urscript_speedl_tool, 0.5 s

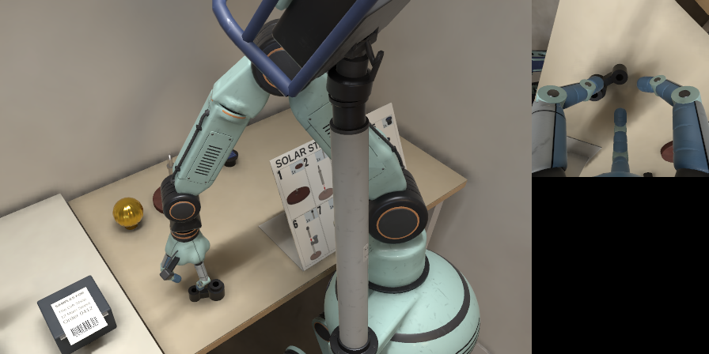R -155 937 704, 1 100 1, -64 0 77, 48, tips 0 -32 147, 27 16 147, -28 16 147. Base. Camera 1020, 1 67 74, 100 -2 0

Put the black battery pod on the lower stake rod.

speedl(in_tool([0.001, -0.004, 0.036, -0.01, 0.01, -0.02]), a=5)
rq_move(170)
set_thumb([0.000, 0.000, 0.000])
set_index([0.000, 0.000, 0.000])
set_middle([0.000, 0.000, 0.000])
set_base([0.000, 0.000, 0.000])
